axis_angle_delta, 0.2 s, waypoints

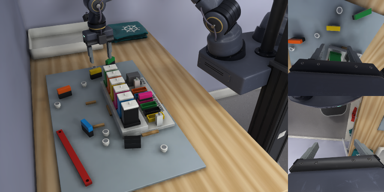R 308 25 382, 0 0 -100, 0 100 0, 110. L 282 623 126, -1 0 -100, 3 -100 0, 68. Base. Camera -651 952 644, 70 -40 -59, -50 -87 0

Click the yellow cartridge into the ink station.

right position: 0.0 0.0 0.0
left position: 3.5 1.2 -2.7; rotation: 0.18 -0.09 0.98 2.0
base: 0.0 0.0 0.0
